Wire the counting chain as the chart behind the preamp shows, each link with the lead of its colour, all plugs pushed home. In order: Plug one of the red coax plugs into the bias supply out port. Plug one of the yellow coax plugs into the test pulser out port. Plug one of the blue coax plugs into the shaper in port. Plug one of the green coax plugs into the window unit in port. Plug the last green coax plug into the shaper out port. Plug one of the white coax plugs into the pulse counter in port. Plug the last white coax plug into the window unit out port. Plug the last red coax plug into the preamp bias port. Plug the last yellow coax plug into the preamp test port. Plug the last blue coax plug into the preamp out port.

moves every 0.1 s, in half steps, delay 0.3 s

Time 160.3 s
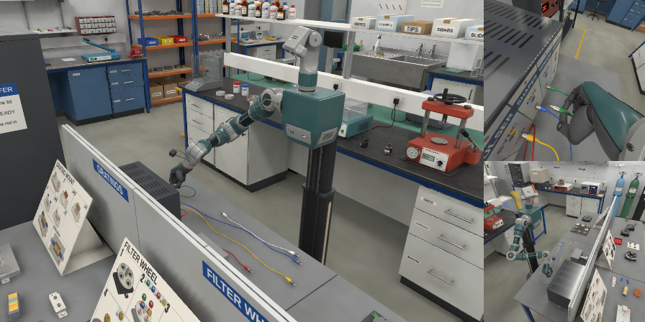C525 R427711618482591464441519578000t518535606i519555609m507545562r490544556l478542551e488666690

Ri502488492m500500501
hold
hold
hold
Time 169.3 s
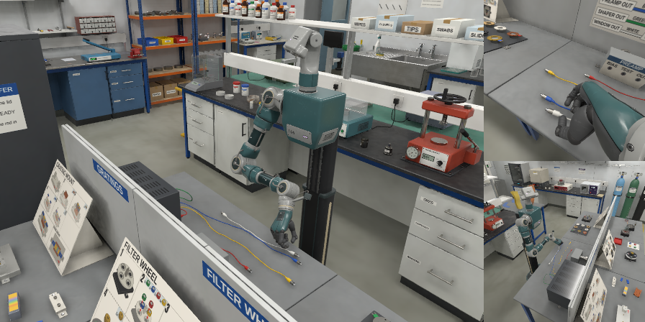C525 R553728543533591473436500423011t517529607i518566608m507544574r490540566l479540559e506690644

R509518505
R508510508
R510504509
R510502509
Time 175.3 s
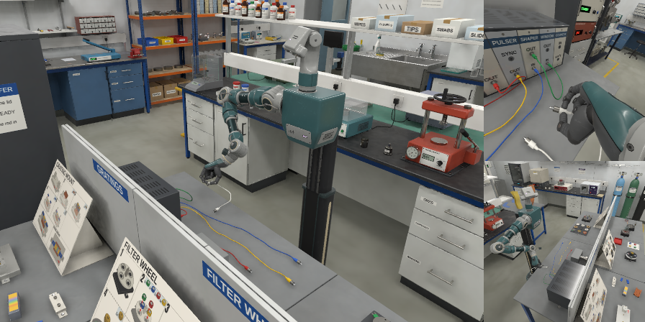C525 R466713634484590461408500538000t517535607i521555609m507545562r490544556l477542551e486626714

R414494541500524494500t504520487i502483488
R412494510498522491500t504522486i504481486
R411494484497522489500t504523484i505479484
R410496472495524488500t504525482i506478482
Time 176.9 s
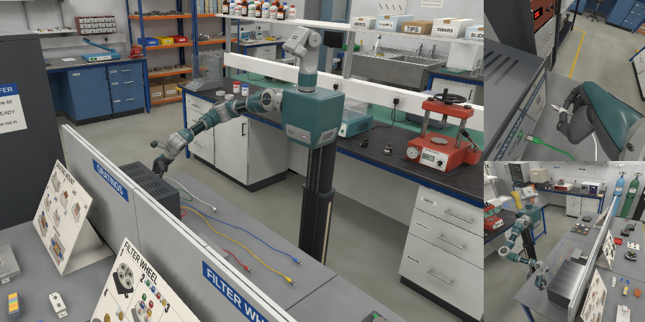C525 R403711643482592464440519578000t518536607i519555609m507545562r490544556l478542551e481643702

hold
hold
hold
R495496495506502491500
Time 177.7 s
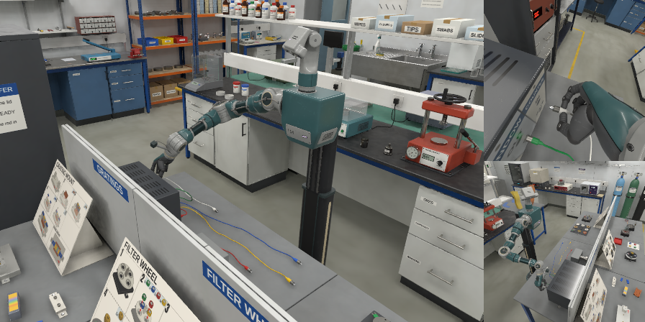C525 R402711644484593466441519579000t518535607i522555609m507545562r490544555l478542550e480644701

Rt502513493
hold
R504498501500500500500
hold
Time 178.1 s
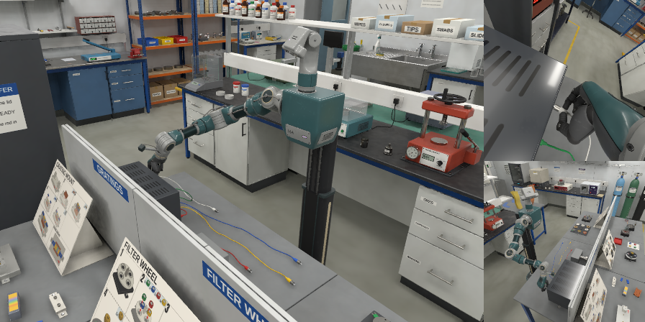C525 R399711641497597474445520581000t519535607i519555609m507545562r490544556l478542550e475649690

hold
hold
hold
hold
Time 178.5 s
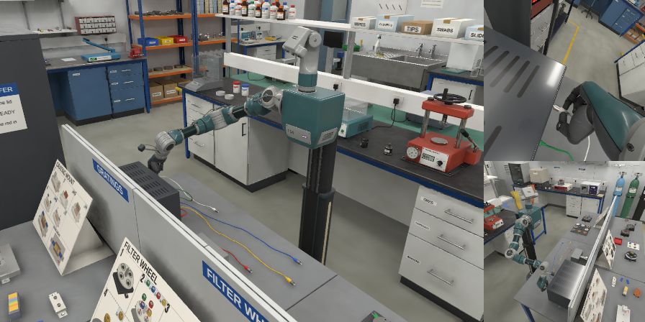C525 R399710641497597475445519581000t519535607i519555609m507545562r490544556l478542550e475649690

hold
hold
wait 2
R502498494
R500498492
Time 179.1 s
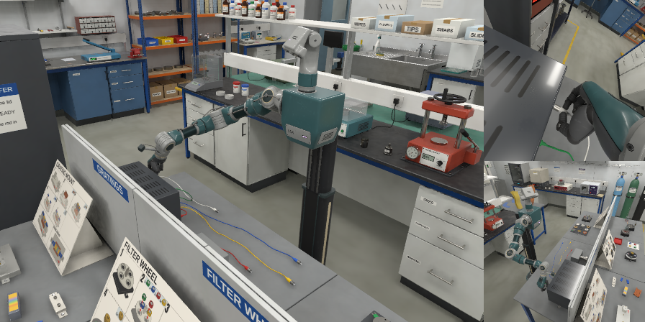C525 R399710641497597475445519581000t519535607i519555609m507545562r490544556l478542550e475649690

R498498491
R498498493
R496498493500502500500
R496496491500506500500
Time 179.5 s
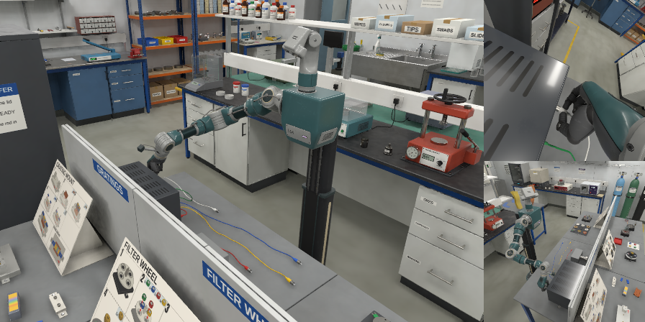C525 R399710640497597475445519581000t519535607i519555609m507545562r490544556l478542550e475650689

R495496488500506500500t502515491i503486491
R493498488499506502500t503518490i504484489
R492498492499506502500t503520488i504482487
R492498492t504522486i505480485
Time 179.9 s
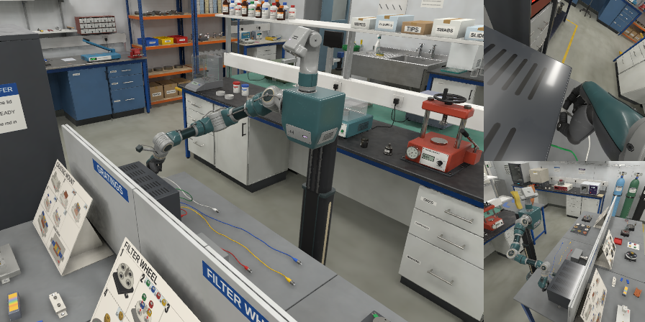C525 R398710639497597475447519583000t518535607i518555609m507545562r490544556l478542550e474651687

R492498490500504500500t505524484i506478483
R490500489500504500500t505525482i506477481
R489498487
R489498487500502500500t506525483
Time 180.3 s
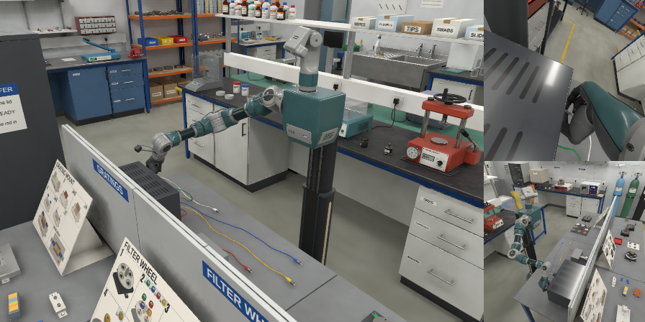C525 R397710638495597476450519585000t516536606i518556609m507545562r490544556l478542550e474652685

R489498487
R487498486
R487498486498500501500
hold
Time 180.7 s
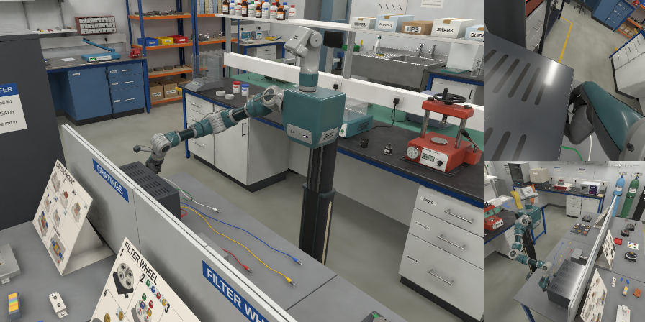C525 R397710638495597476452519586000t515536606i518556609m507545562r490544556l478542550e473652683

hold
hold
R495498488
hold
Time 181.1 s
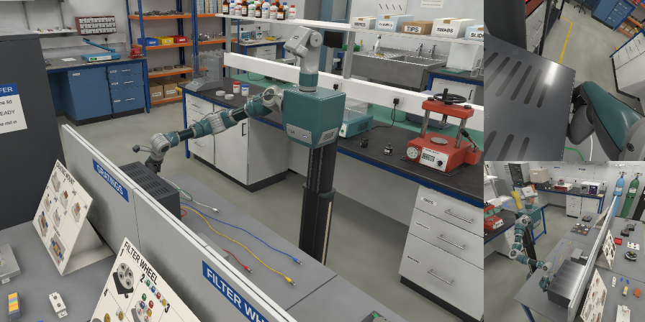C525 R396710637495597475453519586000t515536606i518556609m507545562r490544556l478542550e473653682

R496498491499498504500
R500498494496496507500
R501498496494496509500
R504498499495496509500
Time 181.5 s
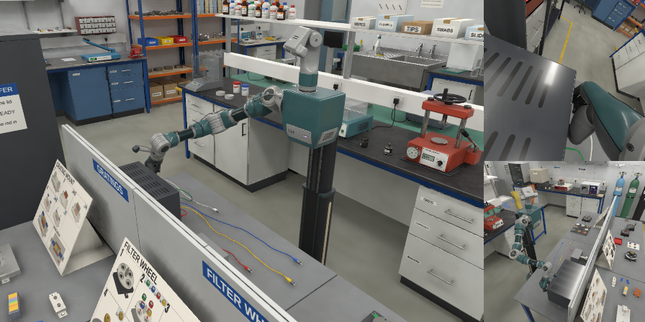C525 R396710637495597475452519586000t515536606i518556609m507545562r490544556l478542550e473653682

R506498500495496509500
R506498500496496507500
R506498500t505524483
hold
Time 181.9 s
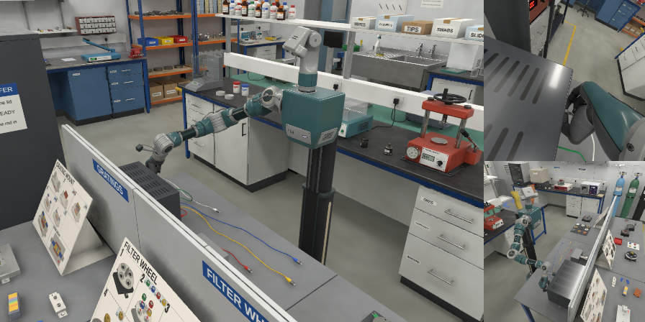C525 R396710637490596472449519584000t516536606i518556609m507545562r490544556l478542550e474652686

Rt503522485i505478484
Rt504524482i506477481
hold
hold
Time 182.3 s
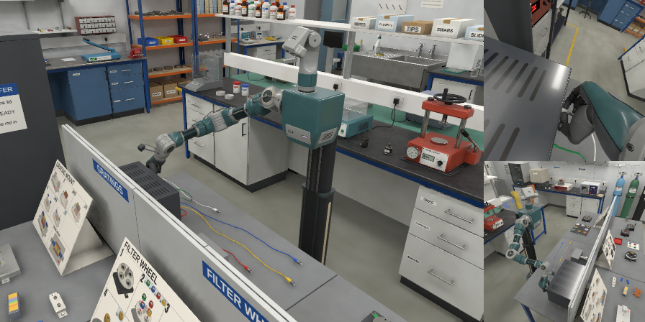C525 R396711637488595471447519583000t517536606i518556609m507545562r490544556l478542550e476651689

R504496499t503519488i504481487
R502496499t501507496i502493496
R501496498t500499500i499500500
R502492499t500498500i499501500
R504488501t500498500i499501500
R511482505499498502500t500498500i500501499
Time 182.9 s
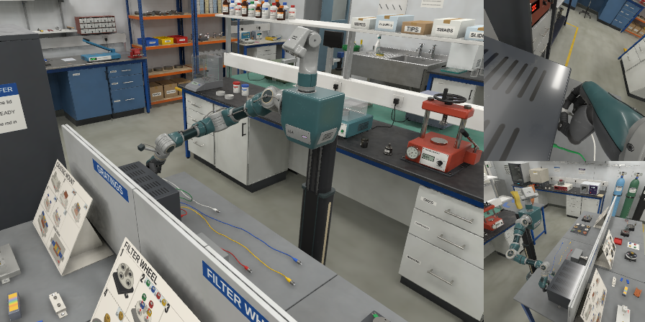C525 R396710637488595471447519583000t517536607i519556609m507545562r490544556l478542550e476651689

R531476506499488502500t500494501i499506499m500499502r500499501l500499501e508470539
R556472509501476504500t500493501i499509498m500499505r500500503l501497503
R586482505502456507500t501495500i499507499m500499506r500499504l501497505
R609494494502436509500t501498499m500500506r500498507l501498506
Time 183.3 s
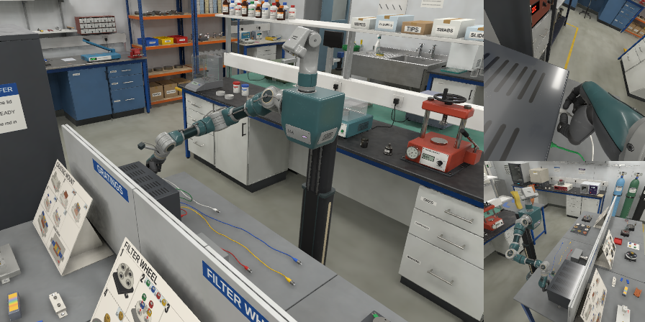C525 R396709638488595470447519583002t516534607i518558610m507545562r490544556l478542550e476650690

R620506485499426510500t501500499m499500506
R620516476497422510500i500499500m499499505r500500503l500500503
R616526471498420508500r500500502l500500502
R612532468496420507500m500500502l500500502
